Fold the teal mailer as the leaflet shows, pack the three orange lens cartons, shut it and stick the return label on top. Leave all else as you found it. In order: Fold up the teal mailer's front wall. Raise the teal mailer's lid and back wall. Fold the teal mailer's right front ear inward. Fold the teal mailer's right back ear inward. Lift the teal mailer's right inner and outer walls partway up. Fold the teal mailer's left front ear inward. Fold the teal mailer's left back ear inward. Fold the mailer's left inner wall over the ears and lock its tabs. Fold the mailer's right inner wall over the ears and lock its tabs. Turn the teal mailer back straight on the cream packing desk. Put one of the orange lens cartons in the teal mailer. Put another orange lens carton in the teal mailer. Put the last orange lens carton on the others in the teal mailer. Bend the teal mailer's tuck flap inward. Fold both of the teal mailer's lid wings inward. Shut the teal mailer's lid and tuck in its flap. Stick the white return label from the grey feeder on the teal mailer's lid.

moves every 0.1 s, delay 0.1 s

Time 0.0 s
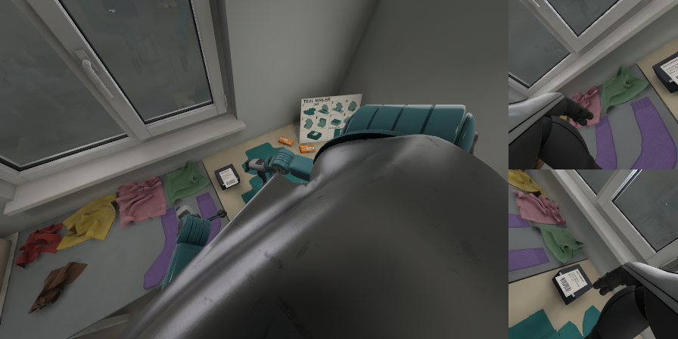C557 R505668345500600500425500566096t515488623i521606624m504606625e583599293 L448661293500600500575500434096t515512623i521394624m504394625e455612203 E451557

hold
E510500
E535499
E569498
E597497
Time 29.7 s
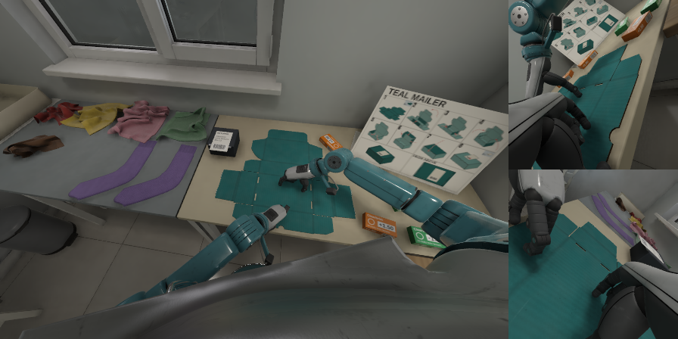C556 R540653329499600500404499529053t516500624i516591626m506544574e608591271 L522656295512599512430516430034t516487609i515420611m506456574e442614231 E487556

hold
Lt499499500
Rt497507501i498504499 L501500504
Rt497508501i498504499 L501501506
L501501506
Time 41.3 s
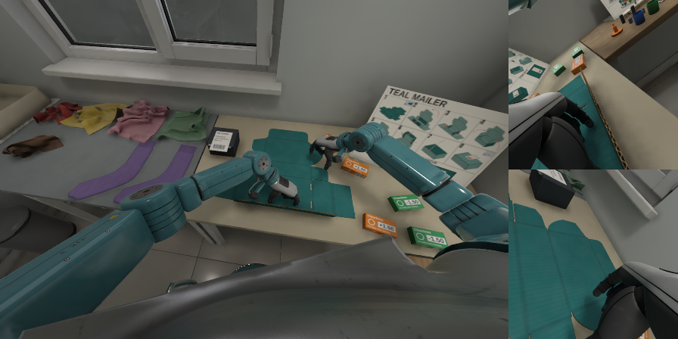C556 R568639353502600495457505590054t516500624i515594626m506544574e614585271 L529652309499599489400500509052t515498624i515408625m506456574e453584276 E487556

L497500482
L497500483
L498501489
hold
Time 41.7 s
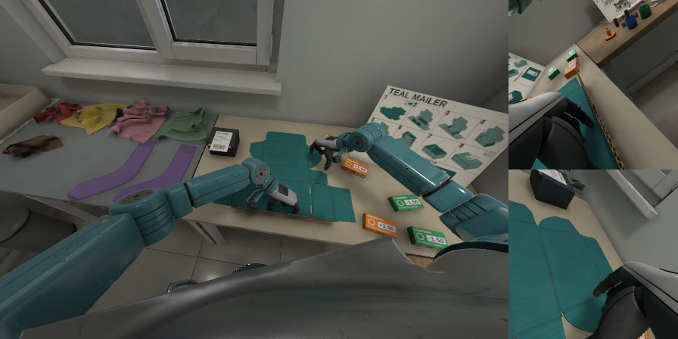C556 R568639353502600495457505590054t516500624i515594626m506544574e614585271 L528652303499599490400500509052t515498624i515408625m506456574e447586275 E487556

hold
hold
R500501504499503500500t499501500 L499499503501496500500t501503500i500498500
R500503510499507500500t499506501i500495501m500500499 L499499507503492500500
R500506516498512500500t500502500i500499500m501500500 L497499511504488501500
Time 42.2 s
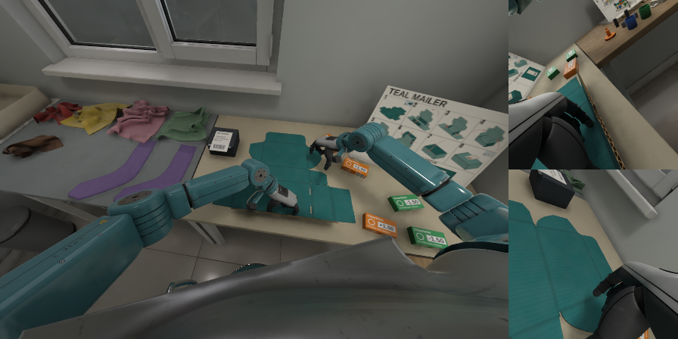C556 R568639354502600494459506591053t515500624i515594626m506544574e612586272 L528652304500600490400500506054t515500624i515407625m506456574e446586275 E487556

R501507519497515500500t500504500i500498500m500500499 L496498513505485501500
R502508522497516499500t501509500i501492500m500500497 L497498515505483500500
R502508522497517499500t500498500i500501500m499500500 L497499517505484500500t499499500
R501508522497517499500i500503499m500500501 L500501520504489500500e501497503
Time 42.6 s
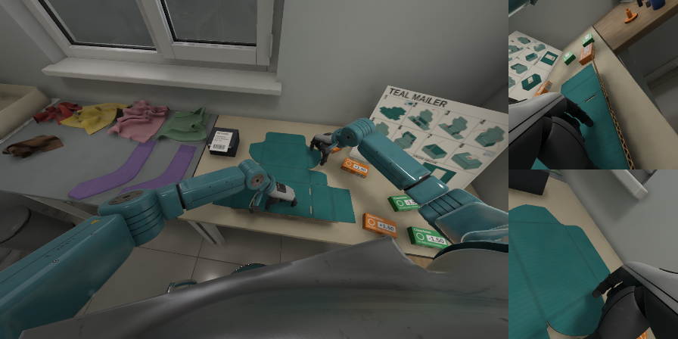C556 R568642362500600490479510597043t515507625i515587626m506544572e604590279 L527651310500600497401500484055t516501624i515406625m506456574e442586275 E487556

R502508522497517499500m500500502 L501503522502494500500e509495504
R502508523497517500500 L501506515501497500500
R502507523497517500500 L500509506
R501507521497517499500 L500510500
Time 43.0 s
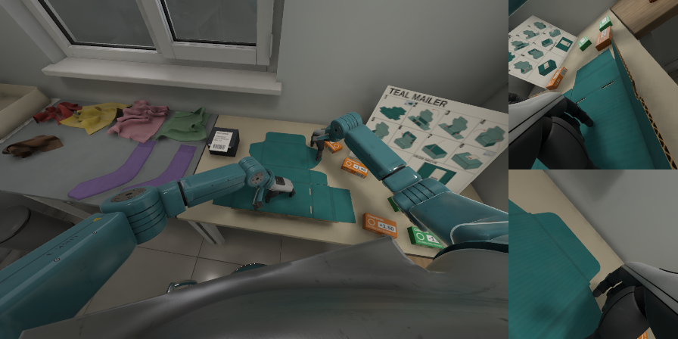C556 R569645371497599485504515599051t515502625i515592625m506544574e593591287 L527653317500600500403500475055t515501624i515406625m506456574e445585276 E487556

R501507520498516499500 L499511500t500499500
R501507517498512499500 L499512500
R501505513499509499500 Li500497500
R501503507 Lt500496501
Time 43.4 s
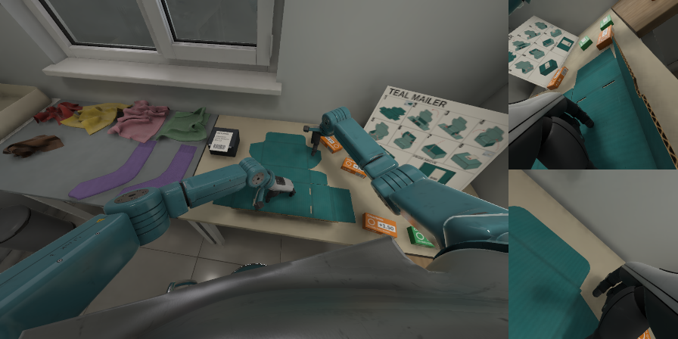C556 R569648379495598482524519595051t515501625i515592625m506544574e585589295 L528653317501600500403501475056t515504624i515409625m506456574e446586276 E487556

L497512499t500495501i500495500
R501501501500500500500
Lt500494501i500494500
Li500494499
Lt500494501i500493499
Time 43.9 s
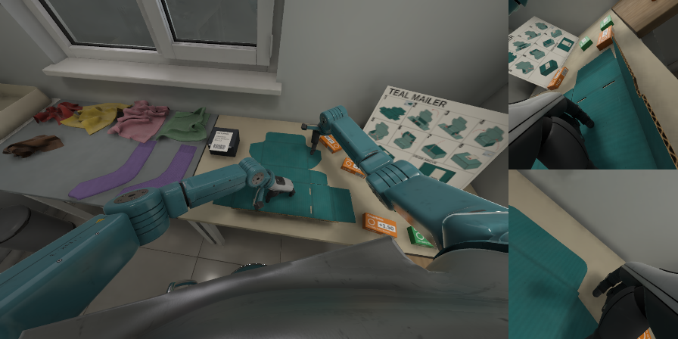C556 R570648380495598482527519595051t515501625i515592625m506544574e584589295 L528653317501600501403501475056t515503624i515408626m506456574e446586276 E487556

Li500500499
R500501502 Lt500490501i500507501m500500498
Lt500486501i500512501m500500497
Lm500500497
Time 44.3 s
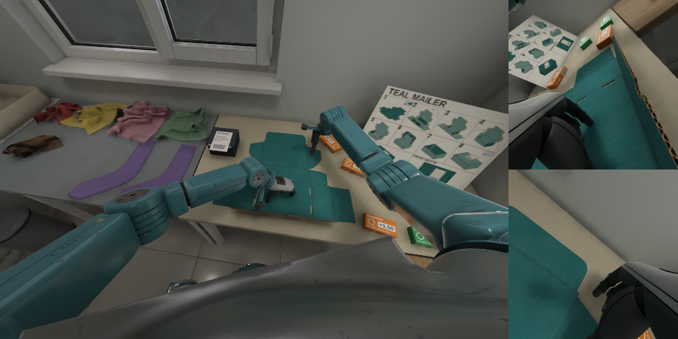C556 R569648380495598482527519595051t515501625i515592625m506544574e584589295 L528653317501600500403501475058t515504624i515405625m506456573e446585276 E487556

R501501501 Lt500487501i500510501m500500497
Lt501488501i501509501m500500497
Lt501490501i501508501m500500497
R500502501t500502499i500493493 L496513499t501491501i501506501m500500497
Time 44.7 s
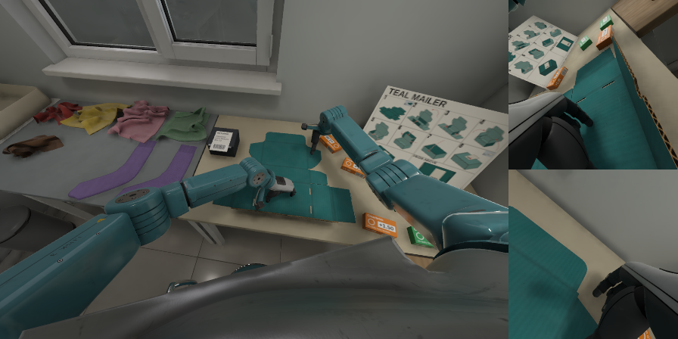C556 R570648380495598482527519595051t515501625i515592625m506544574e584589295 L528653317501600500403501476058t515504624i515405625m506456568e446585276 E487556

R500504501t500506494i500488484 L496515499t500492501i500505501m500500497
R500506501t500510487i501488484 L496516499t500493501i500504501m500500499
R500507501t501511483i500497492 Lt500494501i500503500m500500502
R501507501t500504491i500498497
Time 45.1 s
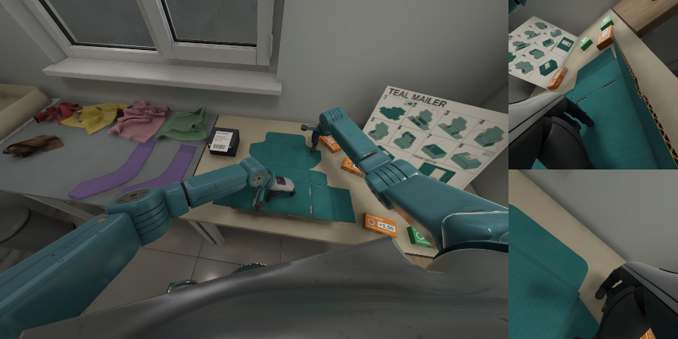C556 R569650380495598482527518595033t516513613i516578609m506544574e583589295 L528653318501600501403501476059t515504624i515406626m506456567e447586276 E487556

R501507501t500504494 Lt500492501i500504500
R500507502t499503500i500497499m500500499 Lt500492501i500503501m500500501
R500507502t500502498i500499499m500500501 Lt500493501i500502501m500500501
R501507501t500504498i500497498m500500499 Lt500494501m500500502
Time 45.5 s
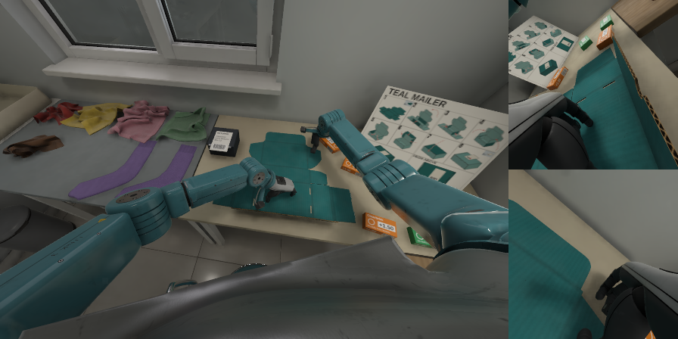C556 R570652380495598482527519595028t515516608i516576608m506544574e582589296 L528653318501600500403501476059t515505624i515406625m506456569e447586276 E487556

R501506501t501500498i500501499m500500501 Li500501500
R500506501i500501500 Li500502500m500500502
R500507501
R499508500
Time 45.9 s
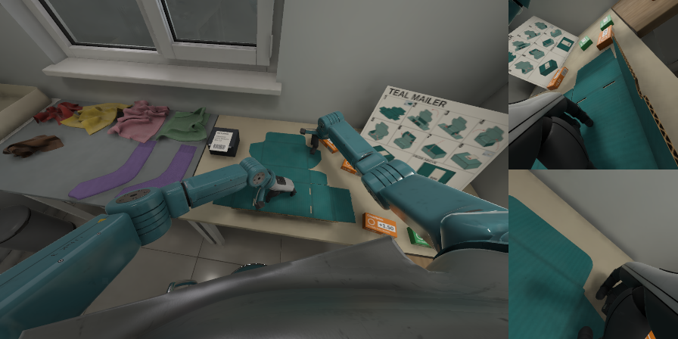C556 R570654380495598482527519595028t516517607i516577607m506544575e582589296 L528653318501600500403501476059t515505624i515406625m506456571e447586276 E487556

R499507499 Li500501501
R499505497 Lm500500501
R499503496 Lt500495501i500501500
R499501496 Lt500493501i500502500
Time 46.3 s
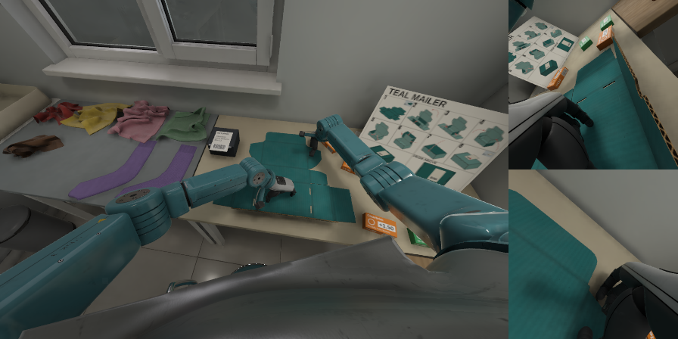C556 R569656379495598482527519595028t516517607i516577607m506544575e582590295 L528653318501600501403501476059t515505624i515406626m506456572e447586276 E487556

R499501496 Lt500490501i500505500m500500499
R499502496i500499500 Lt500491501i500504501m500500497
Lt500492501i500503501
Ri501496500 Lt500493501i500502501
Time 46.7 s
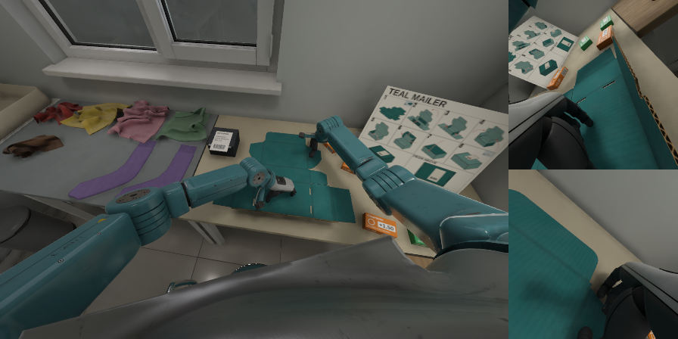C556 R569656377495598483527518595030t516517607i516581608m506544575e583591293 L528653318501600500403501476059t515505624i515406626m506456569e446586276 E487556

Ri501495500 Lt500494501m500500501
Ri501494499 Lt500493501
Lt500491501i500505500
Ri501493499 Lt500490501m500500498
R499502498i501492499 Lm500500497
R499499497 Lt500491501i500504501
R499495497i501491498 Lt500492501i500503501
R499491496i501490498 Lt500493501m500500501
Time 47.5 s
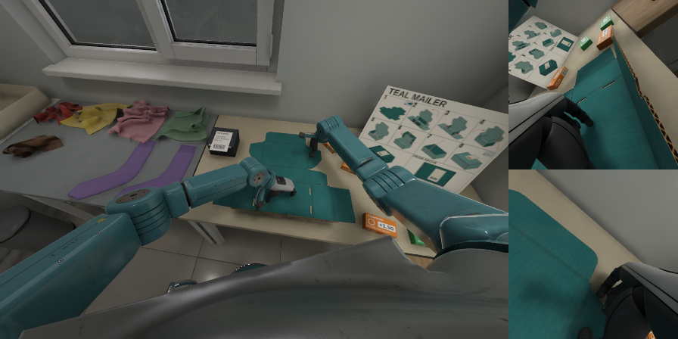C556 R569655377495598483527518595030t516517607i516581608m506544575e584591292 L528653317501600500403501476059t515505624i515406625m506456567e446586276 E487556

R499489495i501489498 Lt500494501i500502500m500500502
R499488494 Lm500500503
R498488493i502488497 Li500501500
R498487492i502487496 Lt500494501m500500502
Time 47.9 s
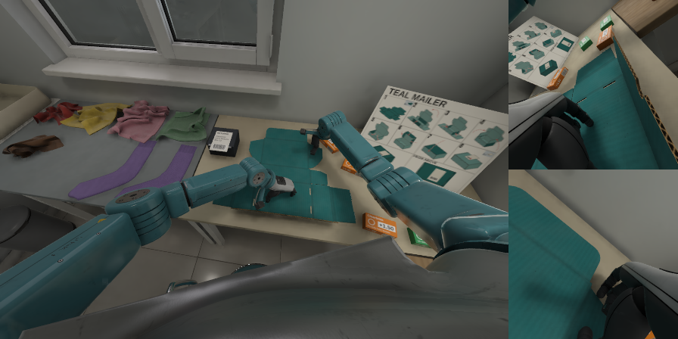C556 R568650376495598483527517595030t516517607i515581609m506544575e586591292 L528653317501600500403501476059t515505624i515407625m506456569e446586276 E487556

R498487491i502486496
R497488491i502486496 Lm500500502
R497489490i502485496 Li499500500
R497489490
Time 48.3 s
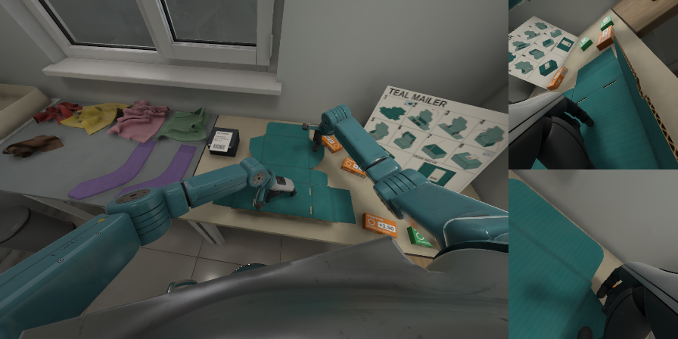C556 R568642374495599484527517595030t516517607i516580608m506544575e589591290 L528653317501600500403501476059t516505624i516407625m506456572e446586276 E487556

R497489490i502485496
R497490490 Lt500495501
R497491489i502487497
R497491490i501490498
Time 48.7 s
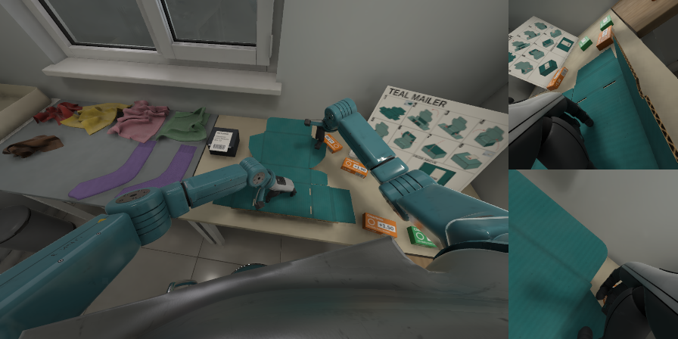C556 R568635372495599484528517595026t516517607i517573606m506544575e592591289 L528653318501600500403501476059t515505624i515407625m506456572e446586276 E487556

R497492492i501493499 Lm500500501
R497496495i500496500
Ri499507503
Ri499510503
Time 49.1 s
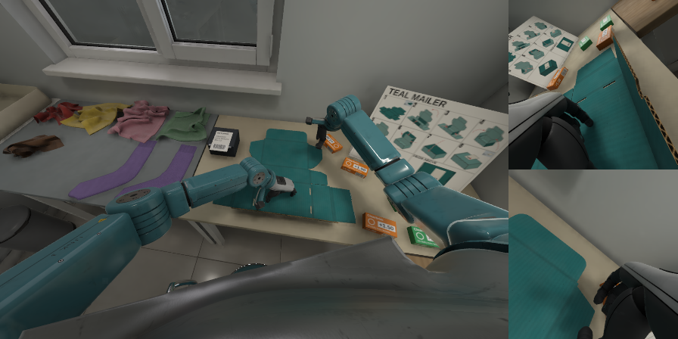C556 R568632369495598482527518595023t516517607i518566605m506544575e594591288 L528653318501600500403501476059t515505624i515406625m506456573e447585276 E487556

Ri499509502
hold
R503500505t499496503i499505503
R508497511500500502500t499491510i499510511
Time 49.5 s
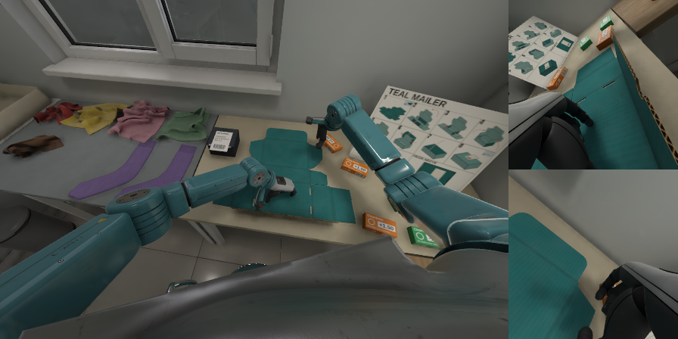C556 R568632369495598482527519595028t516517607i516577608m506544575e593590289 L528653318501600500403501476059t515505624i515406625m506456573e447586276 E487556

R514498511502502505500t499489515i499513517
R518502503505504510500t499491514
R519507495507505514500t500495507
R519508491509506516500t502498503
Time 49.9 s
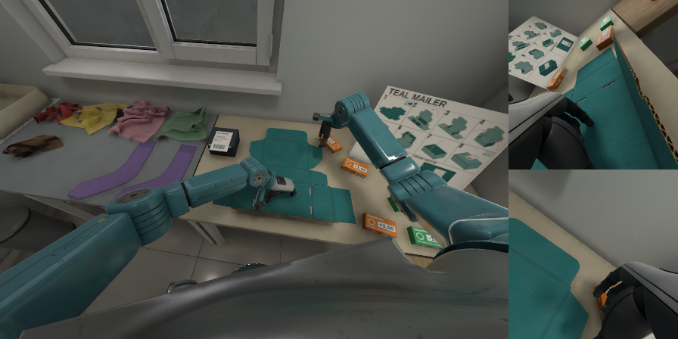C556 R573632371484598487528517594048t515504623i515591625m506544575e598591284 L528653318501600500403501476059t515505624i515406625m506456573e447585276 E487556

R518509490509506516500
R518510490508506516500
R516512491508506517500t498500500
R514514493508507517500
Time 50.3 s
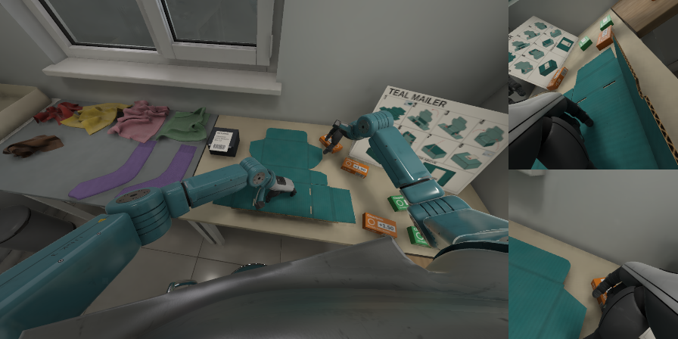C556 R580635367461592501533512594048t517504625i515591625m506544575e605595271 L528653318501600500403501476059t515505624i515406625m506456573e447586276 E487556

R510517495508507517500
R506520497507506516500
R503522499507506516500
R500525501507507517500
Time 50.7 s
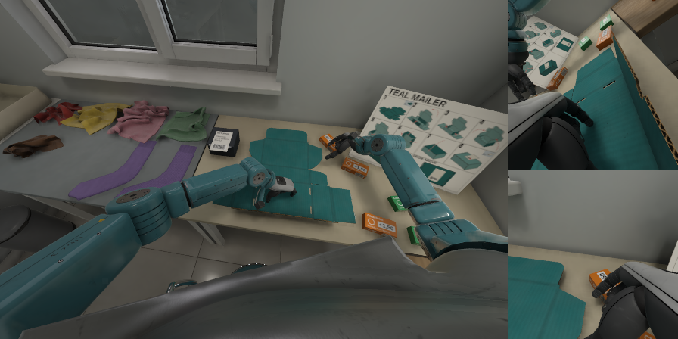C556 R582640365443581514538511592048t515504625i515591625m506544575e604598264 L528653318501600500403501476059t515505624i515406625m506456573e447586276 E487556

R498526501507506517500
R497527502507505517500
R493523502505500513500
R486514503502492508500
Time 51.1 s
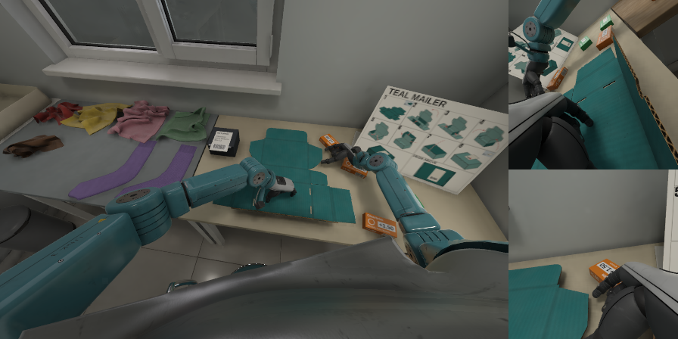C556 R581651366426561528543512590048t515504625i515591625m506544575e597603262 L528653318501600500403501476059t515505624i515406625m506456573e447586276 E487556

R482504500501484503500
R483500493500481501500
R486499484500483500500i500499500
R487499478500487500500
